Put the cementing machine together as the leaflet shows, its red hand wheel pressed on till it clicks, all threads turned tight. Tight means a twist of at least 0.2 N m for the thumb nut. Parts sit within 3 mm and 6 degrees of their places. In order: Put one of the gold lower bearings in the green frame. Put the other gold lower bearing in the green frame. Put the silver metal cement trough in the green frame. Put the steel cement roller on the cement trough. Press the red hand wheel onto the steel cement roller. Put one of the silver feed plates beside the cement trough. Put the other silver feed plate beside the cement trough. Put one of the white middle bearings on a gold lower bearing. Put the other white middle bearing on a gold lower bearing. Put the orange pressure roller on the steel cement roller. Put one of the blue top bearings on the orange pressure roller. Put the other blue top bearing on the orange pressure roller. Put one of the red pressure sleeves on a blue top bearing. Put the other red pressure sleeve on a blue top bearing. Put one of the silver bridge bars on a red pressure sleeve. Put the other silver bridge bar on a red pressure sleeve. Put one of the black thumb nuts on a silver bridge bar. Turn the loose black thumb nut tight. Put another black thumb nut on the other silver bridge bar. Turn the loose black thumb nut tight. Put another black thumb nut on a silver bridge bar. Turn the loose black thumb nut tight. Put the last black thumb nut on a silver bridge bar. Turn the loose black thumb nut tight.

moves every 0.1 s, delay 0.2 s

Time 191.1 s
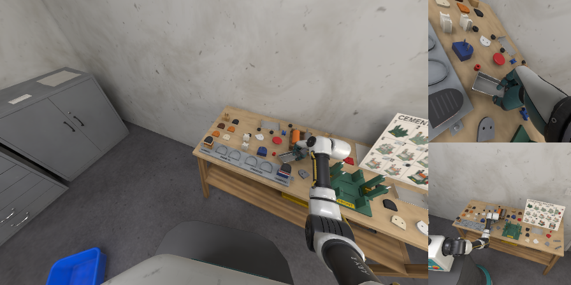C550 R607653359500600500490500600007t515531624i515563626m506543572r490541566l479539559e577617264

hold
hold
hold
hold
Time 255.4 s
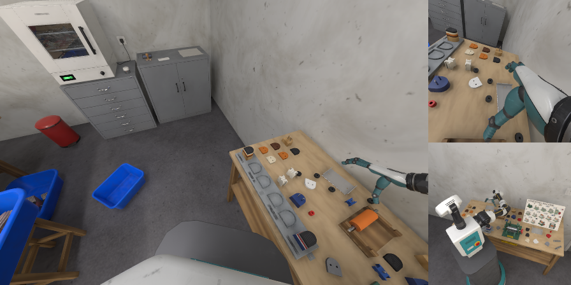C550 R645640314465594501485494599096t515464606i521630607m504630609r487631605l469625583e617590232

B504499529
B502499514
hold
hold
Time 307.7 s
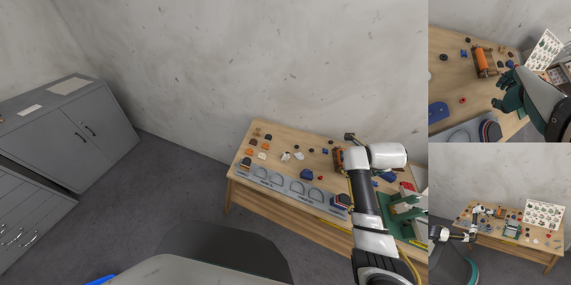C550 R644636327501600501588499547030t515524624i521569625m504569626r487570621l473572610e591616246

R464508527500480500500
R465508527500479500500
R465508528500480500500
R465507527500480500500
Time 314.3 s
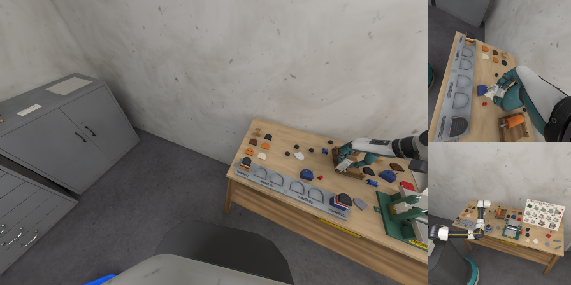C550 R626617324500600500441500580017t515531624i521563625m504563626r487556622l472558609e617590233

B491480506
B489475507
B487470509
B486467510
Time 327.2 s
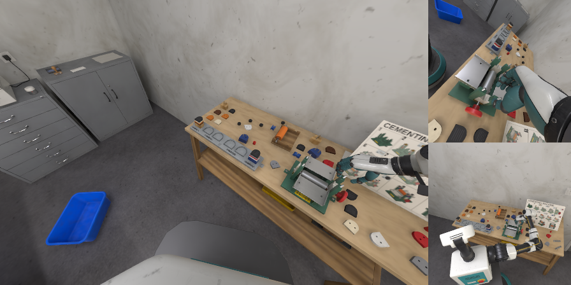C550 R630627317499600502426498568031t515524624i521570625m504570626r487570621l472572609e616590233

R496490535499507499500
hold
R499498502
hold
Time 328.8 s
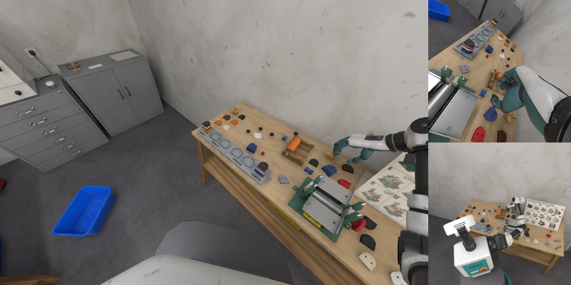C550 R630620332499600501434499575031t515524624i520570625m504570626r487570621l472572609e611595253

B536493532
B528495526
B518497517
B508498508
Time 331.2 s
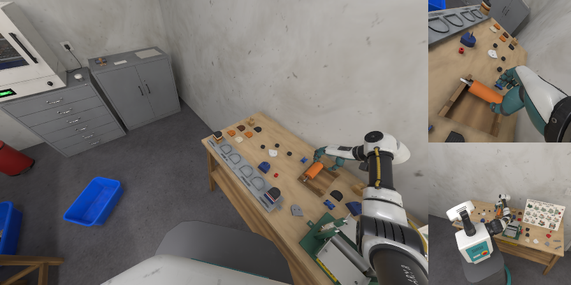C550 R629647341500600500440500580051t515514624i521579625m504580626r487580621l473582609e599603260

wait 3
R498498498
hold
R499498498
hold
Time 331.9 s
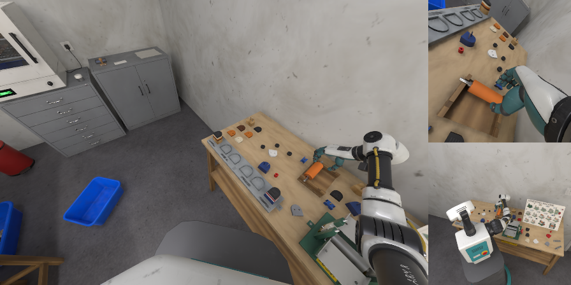C550 R629647341500600500440500580051t515514624i521579625m504580626r487580621l473582609e599603259

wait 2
R495512500
R491526501500499500500
R491532500
R495526500
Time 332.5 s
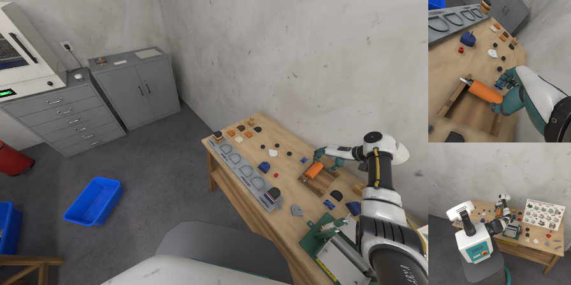C550 R628650341500600500440500580051t515514624i521579625m504580626r487580621l473582609e597604260

R498519499
R498514499
R498507499
R499502499
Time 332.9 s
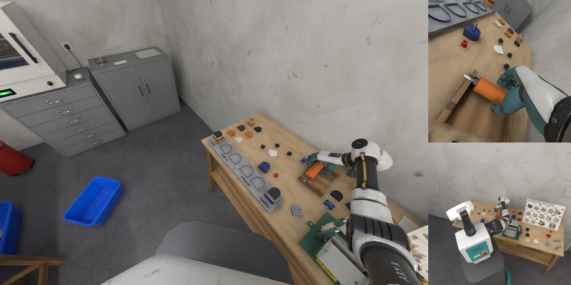C550 R627661341500600500439500579051t515514624i521579625m504580626r487580621l473582609e595606262

hold
hold
hold
Rt500513500i500488500m500488500r500488500l500489500
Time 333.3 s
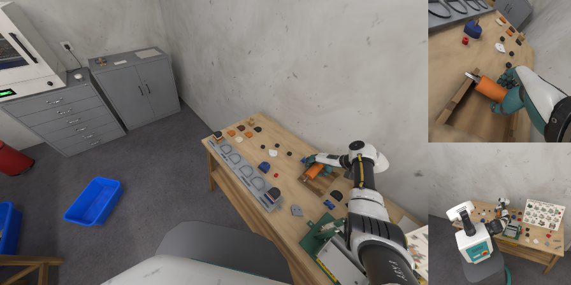C550 R627662341500600500439500579051t515514624i521579625m504580626r487580621l473582609e595606262

hold
Rt500512500i500488500m500487500r500488500l500490500
Rt501505499i500496499m500498499r500499500l500494500
Rt502520494i499491497m500496497r500498499
Rt503534488i499485495m500493496r501496499
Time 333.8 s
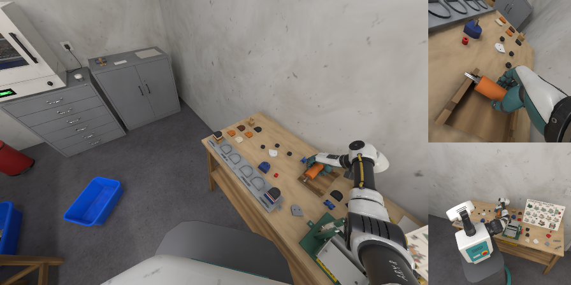C550 R627662341500600500439500579036t515520625i521570626m504570627r487570622l473571610e595606262

Rt504537486i499481494m500490496
Ri499479494m500489497l500499500
Rt503535487
Rr500494498
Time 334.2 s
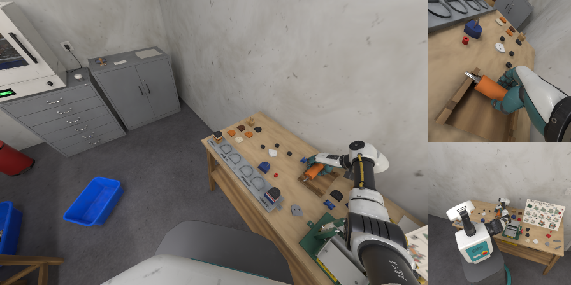C550 R627662341500600500439500579034t515523624i521571625m504572625r488571622l472568610e595606262

Ri500479494m501488496
R498496499
R498488499
R499478499
R499465499
R498457497
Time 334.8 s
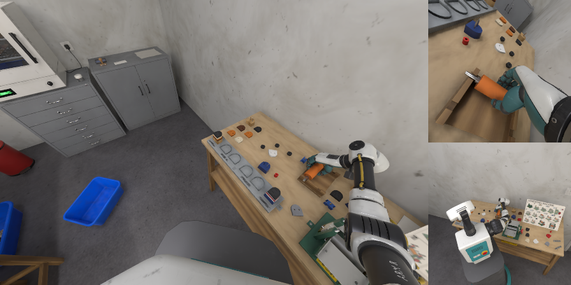C550 R626661341500600500439500579034t515523624i521571625m504571626r487571621l472567610e595606261

R495456491500496500500
R492461484500491500500
R488471476500485500500
R486479472500482500500
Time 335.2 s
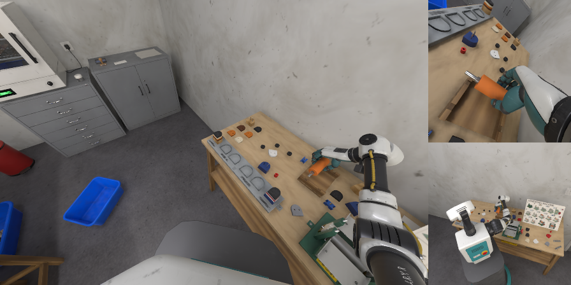C550 R626646339500600500437500577034t516523624i521571625m504571625r487571621l472567610e600604256

R485484469500481500500
R485486469500480501500
R485486468499480501500
R485486468499480501500t501535487r501496499
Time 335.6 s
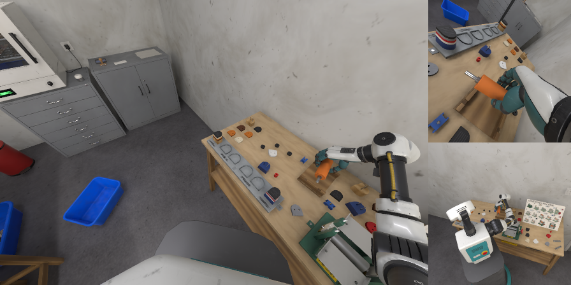C550 R621639329501600500421500561034t516523624i521571625m504571625r487571621l472567610e605603247

R485486468500481500500
R485486468500481500500
R484486468500480500500
R484486468499480501500
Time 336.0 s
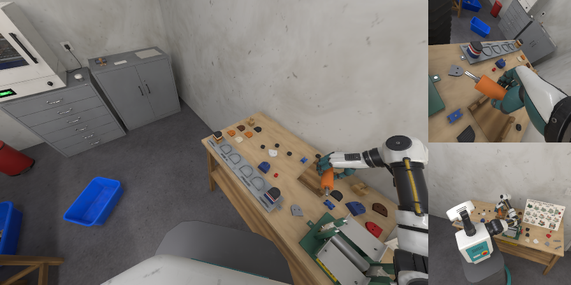C550 R615634317501600500408501538034t516523624i521571625m504571625r488571621l472567610e610600238

R485486469499480501500
R485486468500480501500
R485486469500481500500
R485486470500482500500
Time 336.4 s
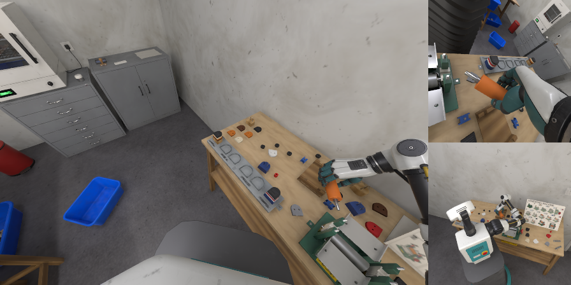C550 R610629305501600500401501513034t516523624i521571625m504571625r488571621l472567610e615593230

R490490480500488501500
hold
hold
R499498501499500500500
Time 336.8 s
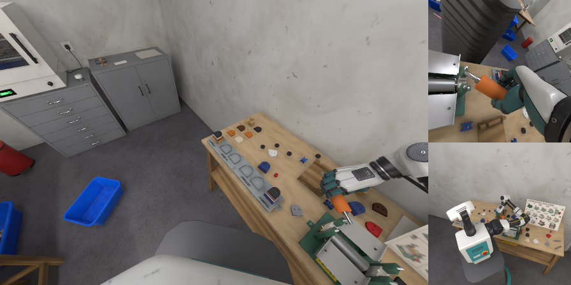C550 R605626296500600501400500493034t516523624i521571625m504571625r488571621l472567610e619586224

hold
hold
hold
Rt500535487m500489497
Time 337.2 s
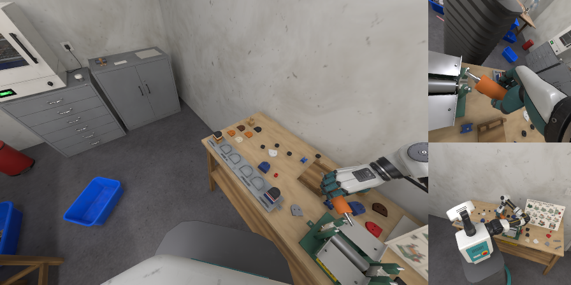C550 R605626296500600500400500492034t516523624i521571625m504571625r488571621l472567610e618587224

hold
R500498500
hold
hold
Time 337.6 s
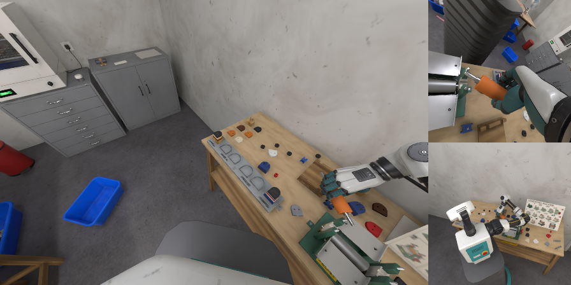C550 R605626296500600500400500492034t515523624i521571625m504571626r488571621l472568610e618587224

hold
R499497500
R499492500e500494500
R499484500e499487500
R499476500e499479500
R498474500e498478500
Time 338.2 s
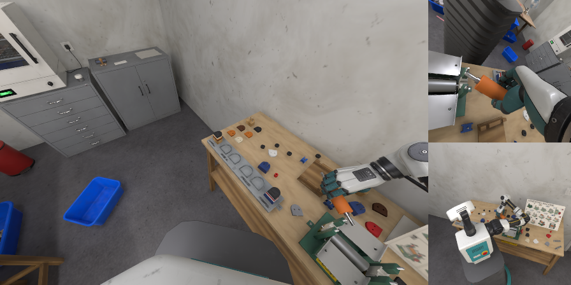C550 R605626296500600500400500492034t515523624i521571625m504571626r488571621l472568610e618586225

R498478500e498481500
R498487500
hold
hold
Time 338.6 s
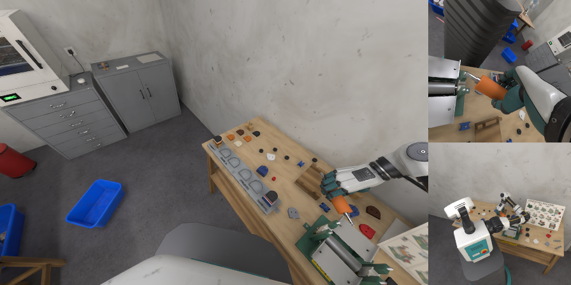C549 R606626298500600500400500492034t515523624i521571625m504571626r488571621l472568610e618588226

hold
hold
hold
hold
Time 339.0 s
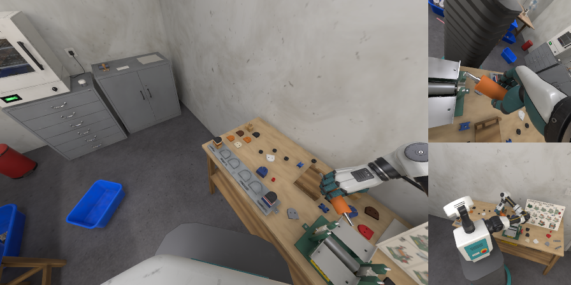C549 R606626298500600500400500492034t515523624i521571625m504571626r488571621l472568610e617589226

B496497503
B491493507
B485489512
B480485516
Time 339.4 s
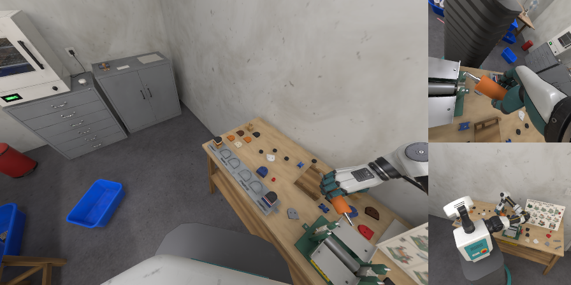C549 R606626297500600499400500492034t515523624i521571625m504571626r488571621l472568610e618589225

B476481520
B471478523
B468476525
B466474527
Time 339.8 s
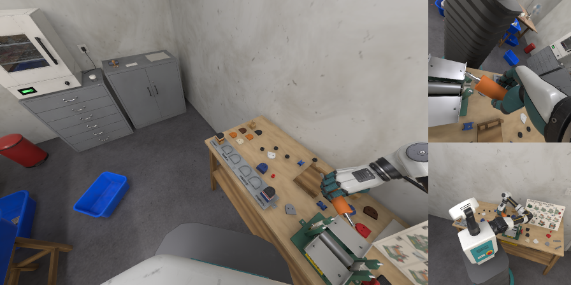C549 R606626297500600500400500492034t515523624i521571625m504571626r488571621l472568610e618588226

B465472529
B464472529
B464472529
B466474527
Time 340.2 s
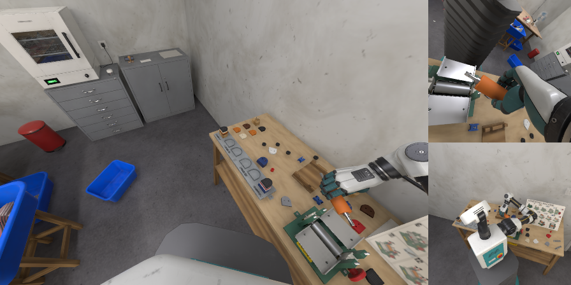C549 R606626297500600500400500492034t515523624i521571625m504571626r488571621l472568610e618589226

B468475526
B471477524
B474480521
B479484517
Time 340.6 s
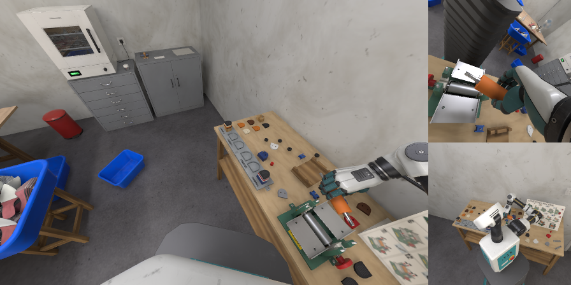C549 R606626298500600500400500492034t515523624i521571625m504571626r488571621l472568610e618589227

B484488513
B490492508
B495496504
hold
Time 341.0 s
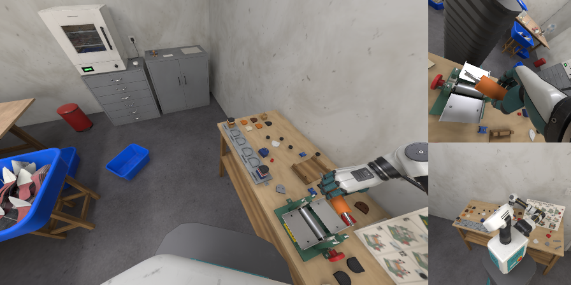C549 R605626298500600500400500492034t515523624i521571625m504571626r488571621l472568610e617589228

hold
hold
hold
hold
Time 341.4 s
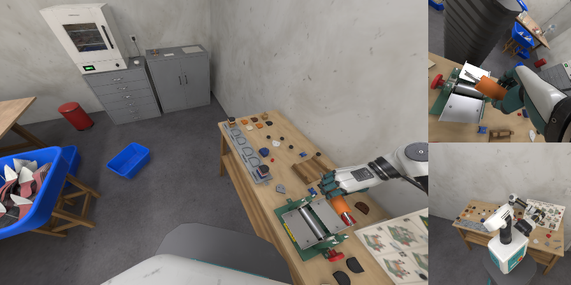C549 R606626297500600500400500492034t515523624i521571625m504571626r488571621l472568610e618589226

hold
hold
hold
R494505489500493500500
